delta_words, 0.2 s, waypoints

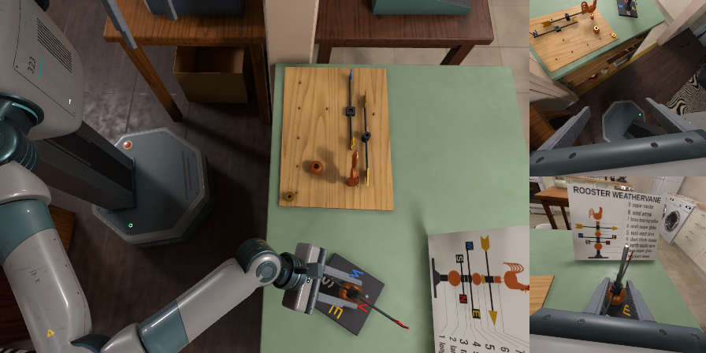R 146 805 -21, 76 61 -23, -28 0 -96, 38. L -305 650 575, 13 90 -41, -52 -29 -80, 128. Base. Camera 1780, -6 95 30, 100 6 0

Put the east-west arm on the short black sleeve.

R left 20 up 18 away 34 ccw 1 tipleft 1 open 10 L right 0 tipaway 0 B500500500
